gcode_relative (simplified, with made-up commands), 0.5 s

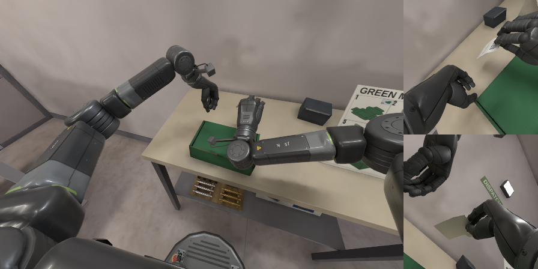R 565 -55 1065, 90 -26 -34, 39 16 91, 0, tips 16 42 123, 22 53 124, 5 52 125, -12 46 121, -27 50 109. L 567 96 1029, -19 -14 -97, -87 49 10, 15, tips 15 -32 124, 21 -62 125, 4 -62 125, -12 -62 121, -28 -64 109. Base. Head 13 45. Camera 92 19 1383, 66 16 -73, 23 -97 -1

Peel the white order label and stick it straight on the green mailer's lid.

T1 G91 G1 X-2.5 Y3.3 Z0.0 A-0.2 B-0.2 C0.4 S0.0
T1 M100 (thumb) -0.6 -1.9 2.0
T2 G91 G1 X1.3 Y-2.2 Z-0.2 A0.0 B0.0 C0.0 S14.5
